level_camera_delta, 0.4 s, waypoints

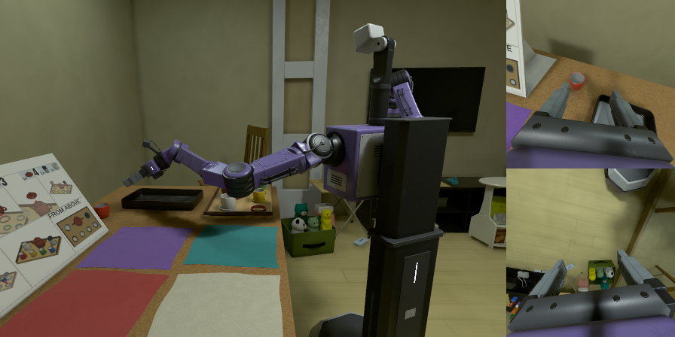R 758 151 1603, 0 100 0, -94 0 -35, 94. L -468 278 1051, -86 50 -8, -9 0 100, 74. Base. Camera 410, 0 22 98, 100 1 0

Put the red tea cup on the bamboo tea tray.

R500500500 L429540449501519504501 B500500500
